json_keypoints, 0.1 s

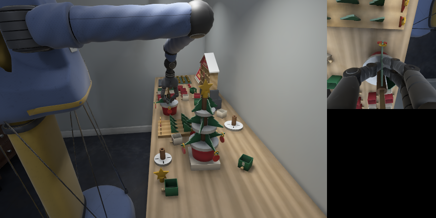R 638 160 122, -3 17 -99, -97 24 7, 0, tips 0 -10 176, 15 11 177, -15 11 177. Base. Camera 356 -969 611, 18 88 -43, 97 -23 -6
{"arm": {"points": [641.3, 140.3, 239.8, 647.6, 157.9, 120.9, 628.2, 162.6, 122.2], "thumb": [0.0, -9.7, 175.8], "index": [15.2, 10.6, 177.4], "middle": [-15.2, 11.0, 177.2]}, "base": [0.0, 0.0, 0.000]}

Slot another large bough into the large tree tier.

{"arm": {"points": [641.3, 140.2, 237.8, 647.6, 158.0, 118.8, 628.2, 162.7, 120.2], "thumb": [0.0, 8.3, 166.8], "index": [15.2, -4.8, 170.4], "middle": [-15.2, -4.0, 170.5]}}
